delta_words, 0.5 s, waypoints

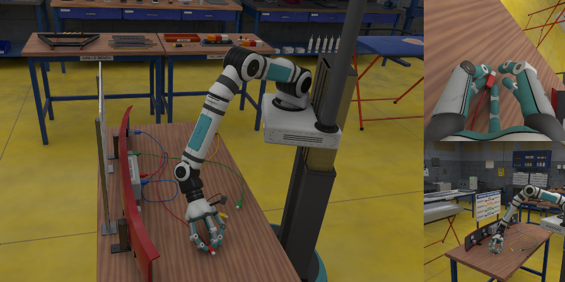R 57 881 864, 37 64 -67, -93 24 -28, 33, tips 0 -24 147, 24 -8 146, 14 20 147, -14 21 147, -24 -9 147. Base. Camera 910, 3 50 87, 100 -7 0

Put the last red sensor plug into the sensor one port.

R left 1 up 17 close 13t500512500i490503501m494492500r499499500l500501500 B500500500
